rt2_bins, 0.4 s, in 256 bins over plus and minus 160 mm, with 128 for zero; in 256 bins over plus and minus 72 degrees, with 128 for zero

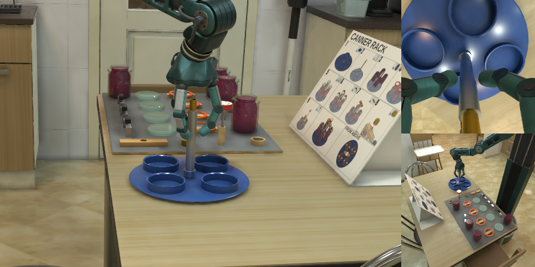R 293 -395 113, 2 -5 -100, 22 -97 5, 30, tips 0 -23 152, 20 12 152, -20 12 153. Base. Camera -175 -1592 509, 36 88 -30, 93 -36 5

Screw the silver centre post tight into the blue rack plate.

0 128 128 128 127 128 211 203 128 128 128 128 128 128 128 128 128 128 128 128
